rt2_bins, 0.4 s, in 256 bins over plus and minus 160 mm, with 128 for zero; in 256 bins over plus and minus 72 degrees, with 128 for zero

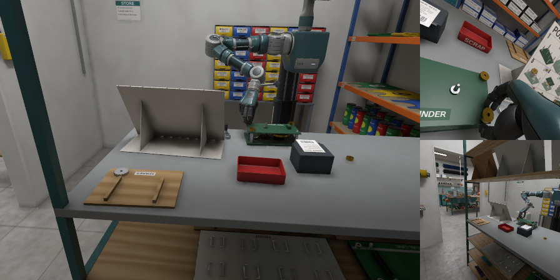R 412 -347 84, 0 1 -100, 85 -52 0, 31, tips 15 23 124, 24 70 125, 6 70 125, -10 42 58, -22 40 53. Base. Camera 1528 -601 455, -92 5 -39, 5 100 2

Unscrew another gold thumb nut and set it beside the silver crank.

0 129 128 127 128 128 45 166 128 128 128 128 128 128 129 128 128 128 127 132 127 128 129 128 128 128
